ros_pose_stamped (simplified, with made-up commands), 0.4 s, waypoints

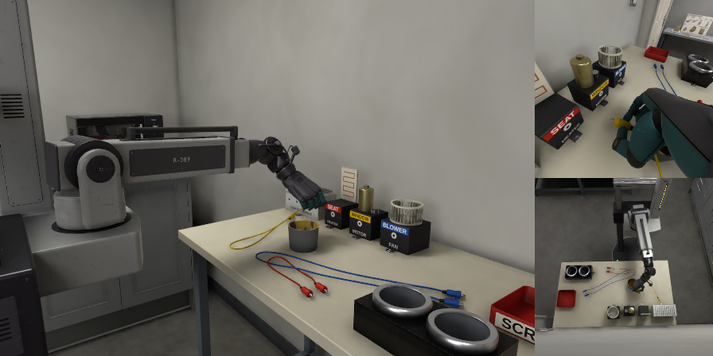R 684 -17 946, 45 16 -88, 13 -99 -11, 0, tips 18 36 104, 19 59 104, 7 33 70, -8 29 64, -17 31 57. Base. Camera -99 -909 1297, 55 81 -21, 83 -56 -1
pose: {position: {x: 0.6841, y: -0.0167, z: 0.9463}, orientation: {x: -0.967, y: -0.052, z: -0.238, w: 0.070}}
gripper: {position: 0.0000}
thumb: {thumb_x: 0.0183, thumb_y: 0.0355, thumb_z: 0.1038}
index: {index_x: 0.0188, index_y: 0.0592, index_z: 0.1044}
middle: {middle_x: 0.0068, middle_y: 0.0326, middle_z: 0.0698}
ring: {ring_x: -0.0079, ring_y: 0.0289, ring_z: 0.0640}
little: {little_x: -0.0172, little_y: 0.0310, little_z: 0.0565}
base: {forward: 0.0000, left: 0.0000, turn_left: 0.000}

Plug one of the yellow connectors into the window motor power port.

pose: {position: {x: 0.6712, y: -0.1031, z: 0.9320}, orientation: {x: -0.970, y: 0.016, z: -0.235, w: 0.068}}
thumb: {thumb_x: 0.0183, thumb_y: 0.0420, thumb_z: 0.0998}
index: {index_x: 0.0206, index_y: 0.0492, index_z: 0.0984}
middle: {middle_x: 0.0068, middle_y: 0.0327, middle_z: 0.0703}
ring: {ring_x: -0.0086, ring_y: 0.0294, ring_z: 0.0632}
little: {little_x: -0.0165, little_y: 0.0310, little_z: 0.0578}
